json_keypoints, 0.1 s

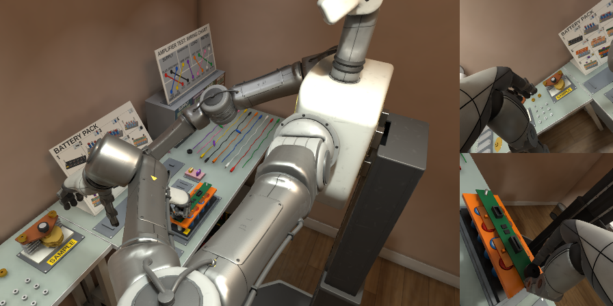R 460 94 99, 0 0 -100, -84 -54 1, 10, tips 15 31 134, 16 68 135, 7 47 75, -11 44 66. L 464 402 423, 0 0 -100, -100 0 0, 104, tips 9 10 133, 25 -112 135, 7 -113 135, -11 -113 131. Base. Camera -19 739 1013, 33 -71 -62, -89 -46 5
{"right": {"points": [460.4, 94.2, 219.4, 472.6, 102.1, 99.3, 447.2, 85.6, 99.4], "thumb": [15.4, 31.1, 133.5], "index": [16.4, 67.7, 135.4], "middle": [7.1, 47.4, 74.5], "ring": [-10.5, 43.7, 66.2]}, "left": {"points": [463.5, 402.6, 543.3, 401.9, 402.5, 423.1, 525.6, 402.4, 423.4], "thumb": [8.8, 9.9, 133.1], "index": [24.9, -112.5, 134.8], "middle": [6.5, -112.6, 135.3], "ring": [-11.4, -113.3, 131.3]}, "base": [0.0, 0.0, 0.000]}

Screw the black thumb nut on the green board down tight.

{"right": {"points": [460.2, 93.1, 219.4, 470.1, 95.1, 99.4, 450.3, 92.0, 99.4], "thumb": [17.0, 47.0, 129.1], "index": [19.5, 51.4, 130.1], "middle": [7.1, 47.4, 71.5], "ring": [-10.5, 44.7, 63.2]}, "left": {"points": [463.8, 402.1, 543.3, 402.2, 402.2, 423.2, 525.9, 402.0, 423.5]}, "base": [0.0, -0.1, 0.000]}
